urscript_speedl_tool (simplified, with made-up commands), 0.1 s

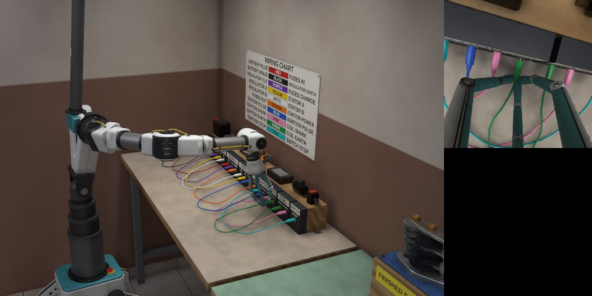R 176 943 1915, 23 97 -1, 11 -3 -99, 2, tips 0 -14 199, 4 1 200, -4 1 200. Base. Camera 997, 0 34 94, 100 0 0

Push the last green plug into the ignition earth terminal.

speedl(in_tool([0.041, -0.018, 0.007, 0.00, 0.00, 0.00]), a=5)
rq_move(234)
set_thumb([0.000, 0.021, -0.011])
set_index([-0.026, -0.017, -0.021])
set_middle([0.026, -0.017, -0.017])
set_base([0.000, 0.000, 0.00])
